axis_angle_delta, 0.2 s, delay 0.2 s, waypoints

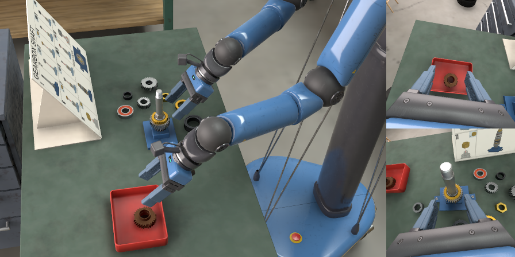R 541 63 110, 67 7 -74, 11 -99 0, 61. L 662 371 157, 67 -4 -74, -6 -100 0, 68. Base. Camera 740 1129 1155, -16 -67 -72, -98 21 3

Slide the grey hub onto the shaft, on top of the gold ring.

right position: -0.3 8.2 -2.0; rotation: 0.00 0.01 1.00 12.0; gripper: 5.3
left position: 0.1 0.1 0.0
base: 0.0 0.0 0.0
